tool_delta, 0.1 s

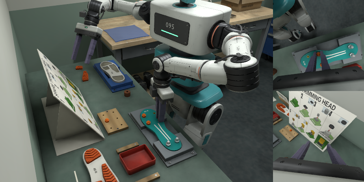R -276 509 1046, -30 82 -49, -85 0 52, 76. L 93 659 787, 0 100 0, 29 0 -96, 17. Base. Camera 702, -1 55 83, 100 1 0

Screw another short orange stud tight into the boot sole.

R500500500 L501499500500500502515 B500500500
